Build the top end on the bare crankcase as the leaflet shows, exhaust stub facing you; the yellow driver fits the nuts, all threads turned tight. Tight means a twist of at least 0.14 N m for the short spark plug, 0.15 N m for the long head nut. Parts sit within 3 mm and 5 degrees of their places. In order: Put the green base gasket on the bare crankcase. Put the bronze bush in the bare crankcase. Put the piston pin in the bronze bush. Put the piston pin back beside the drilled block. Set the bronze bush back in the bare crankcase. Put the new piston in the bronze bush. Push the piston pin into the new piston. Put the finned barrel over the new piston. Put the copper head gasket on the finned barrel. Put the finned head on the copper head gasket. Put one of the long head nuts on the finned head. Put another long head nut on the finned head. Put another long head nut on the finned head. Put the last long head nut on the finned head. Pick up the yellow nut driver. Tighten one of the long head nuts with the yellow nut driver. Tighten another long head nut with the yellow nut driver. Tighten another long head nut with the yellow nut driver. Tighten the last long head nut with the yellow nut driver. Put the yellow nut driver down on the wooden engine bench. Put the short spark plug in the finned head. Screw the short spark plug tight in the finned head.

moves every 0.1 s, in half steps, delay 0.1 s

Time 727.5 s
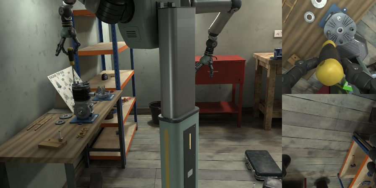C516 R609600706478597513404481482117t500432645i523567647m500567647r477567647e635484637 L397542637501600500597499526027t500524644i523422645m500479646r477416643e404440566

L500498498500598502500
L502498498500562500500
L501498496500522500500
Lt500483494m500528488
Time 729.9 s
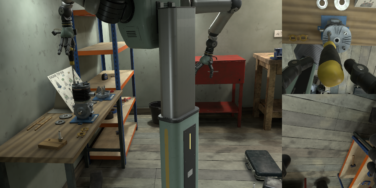C516 R610600706478597513404481482117t500432645i523567647m500567647r477567647e635484637 L397542637500600500495500600045t500532645i523402633m500469647r477404635e398449564

L501500496500386500500
L500498498500386500500i500498498e505494505
L500498498500386498500e503496505
L501498496500386498500e503496503
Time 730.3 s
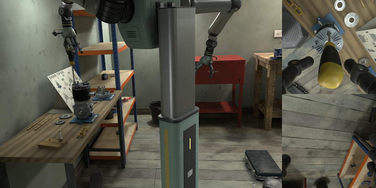C516 R610600706478597513404481482117t500432645i523567647m500567647r477567647e635484637 L397542637500600500421500561045t500532645i523404635m500469647r477402633e398449565

L499500496500386498500
L499498496500386500500e501500504
L501498496500386500500e501498504
L503498497500386498500e505494505
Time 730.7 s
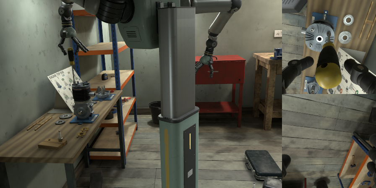C516 R609600706478597513404481482117t500432645i523567647m500567647r477567647e635484637 L397542637500600500402500480045t500532645i523405635m500469647r477402633e398449565

L501500496500386498500
L501498496500386498500e503496503
L499500496500384498500
L499498496500386500500e501500504
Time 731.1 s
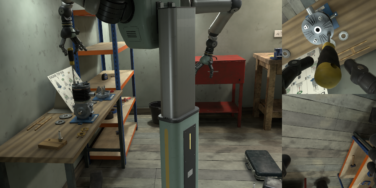C516 R610600706478597513404481482117t500432645i523567647m500567647r477567647e635484637 L397542637500600500452501412045t500532645i523405635m500469647r477402633e398449564

L501500496500386500500e501500504
L502498498500386498500e503496503
L501498496500386498500e502500502
L499498496500386500500
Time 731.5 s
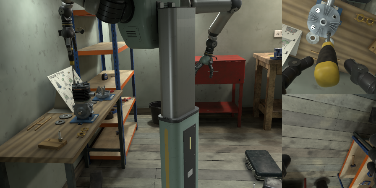C516 R609600706478597513404481482117t500432645i523567647m500567647r477567647e635484637 L397542637500600500535500407045t500532645i523405635m500469647r477402633e398449565

L499498496500386500500e490520500
L499500496500392498500e500502502
L500498498500434498500
L503498497500478500500
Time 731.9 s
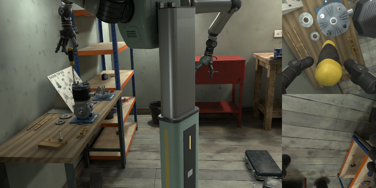C516 R609600706478597513404481482117t500432645i523567647m500567647r477567647e635484637 L397542637501600500588499452045t500532645i523405635m500469647r477402633e398450565

hold
hold
L498498498t500499500i500493494m500502500
L497498497t500495500m500505500
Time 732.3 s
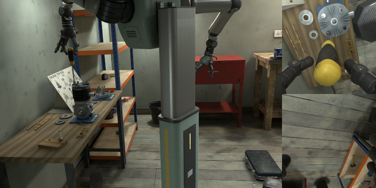C516 R610600706478597513404481482117t500432645i523567647m500567647r477567647e635484637 L397542637500600500589500454045t500532645i523404635m500470647r477402633e398450565

Lm500505500
L499498496502502500500t500495500m500505500
L501498496502506500500t500495500m500505500
L501498496500510500500t500495500m500505500
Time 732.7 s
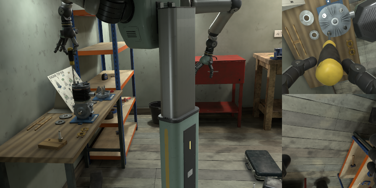C516 R609600706478597513404481482117t500432645i523567647m500567647r477567647e635484637 L397542637500600501588500452033t500527645i523400632m500476647r477402633e397450564

L501498496500520500500t500495500m500505500
L500498498500536500500t500499500m500501500e507488504
L500498498500566500500t500494498i500499499m500510496r500497497
L500498498500592502500t500489496i500502502m500519493r500499500
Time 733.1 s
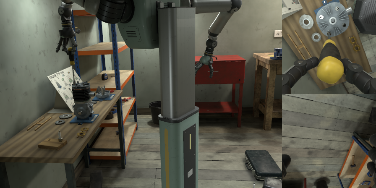C516 R609600706478597513404481482117t500432645i523567647m500567647r477567647e635484637 L397542637501600500569500428028t500524645i523400631m500479646r477402633e399448565

L501500496500604502500t500483494i500505504m500526489r500503502e515476505
L501498496502608500500t500483493i500507505m500525489r500505504
L501498496502608500500t500482493i500507505r500506505
L501498496500608500500t500480492i500507505m500527488r500507505
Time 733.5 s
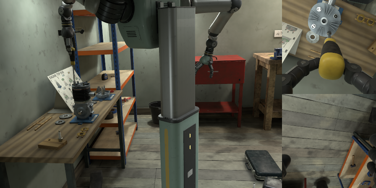C516 R609600706478597513404481482117t500432645i523567647m500567647r477567647e635484637 L397542637500600501497501400021t500521644i523407637m500483645r477406637e401444565

L501498496500608502500i500507504r500505503
L501498496500608502500i500507504r500503502e507492504
L501498496500608500500i500505503m500528487r500504502e500502502
L501498496500608500500i500506503r500504503e498506502
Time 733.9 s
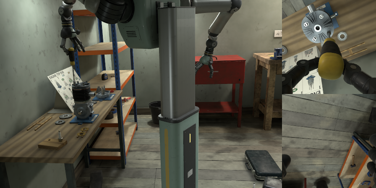C516 R610600706478597513404481482117t500432645i523567647m500567647r477567647e635484637 L397542637500600500425501434020t500520644i523415642m500482645r477412640e403442566

L501498494500606502500
L501498494500608502500e502502502
L501498494500608502500i500503501r500498498
L499498494500608500500e500502502
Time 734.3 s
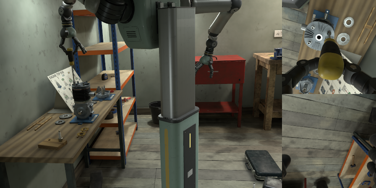C516 R610600706478597513404481482117t500432645i523567647m500567647r477567647e635484636 L397542637500600500400500509020t500520644i523420644m500482645r477415642e403442566

L499498494500606500500
L497498495502608502500e500502502
L497498495502608502500
L497498495502606502500e496506501
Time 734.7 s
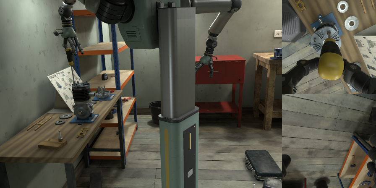C516 R610600706478597513404481482117t500432645i523567647m500567647r477567647e635484636 L397542637501600500438500579020t500520644i523421645m500482645r477417644e403441566

L499498496502606502500
L497498495500606502500e500502502
L498498498500608502500
L498498498500608500500e500502502
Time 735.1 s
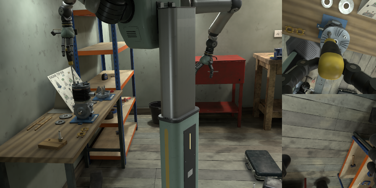C516 R609600706478597513404481482117t500432645i523567647m500567647r477567647e635484637 L397542637500600500514500599020t500520644i523421645m500482645r477417644e403442566

L498498498502608500500
L498498498502608500500e500500500
L501498496502610502500e500502502
L500498498500608502500e498504502
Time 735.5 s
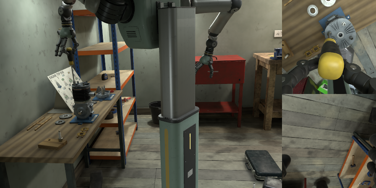C516 R609600706478597513404481482117t500432645i523567647m500567647r477567647e635484637 L397542637500600500582500557020t500520644i523421645m500482645r477417644e403442566

L500498498500608500500
L500498498500606500500
L501498496500586500500
L503498497502564500500
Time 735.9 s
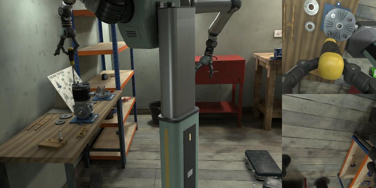C516 R609600706478597513404481482117t500432645i523567647m500567647r477567647e635484637 L396542637500600500599500487020t500520644i523421645m500482645r477417644e405439567

L502500498502552500500e532466511
L502500498502548500500e569436530
L505498497500532502500e563448528
hold
